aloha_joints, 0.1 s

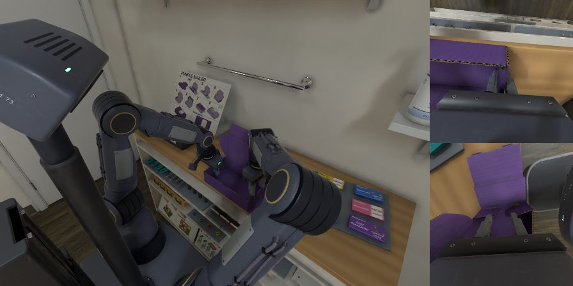R joints -6 27 28 96 -33 71 -39, 439 -76 846, 6 0 -100, -99 10 -6, 42. L joints -71 31 -65 116 8 37 4, 432 134 800, 28 0 -96, -1 100 0, 14. Torso joints 320. Base. Camera -38 -356 1433, 57 59 -58, 70 -71 -3
[-1.236, 0.543, -1.127, 2.019, 0.146, 0.650, 0.076, 0.13, -0.109, 0.478, 0.481, 1.683, -0.573, 1.233, -0.678, 0.39, 0.320, 0.000, 0.000, 0.000]

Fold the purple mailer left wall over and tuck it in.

[-1.320, 0.531, -1.185, 2.104, 0.118, 0.442, 0.111, 0.13, -0.102, 0.493, 0.472, 1.694, -0.579, 1.219, -0.675, 0.40, 0.320, 0.000, 0.000, 0.000]
